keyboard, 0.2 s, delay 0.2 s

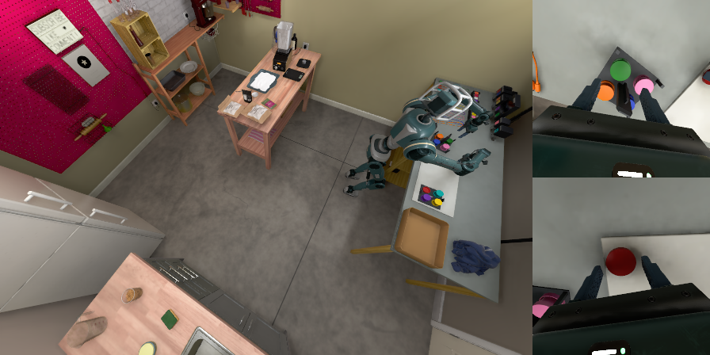R 1614 1436 734, 1 100 0, -31 0 -95, 69. L 1662 1336 1008, -1 100 -1, -31 -1 -95, 69. Base. Camera 1476, -4 91 42, 100 4 0

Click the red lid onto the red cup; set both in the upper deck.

R> f2
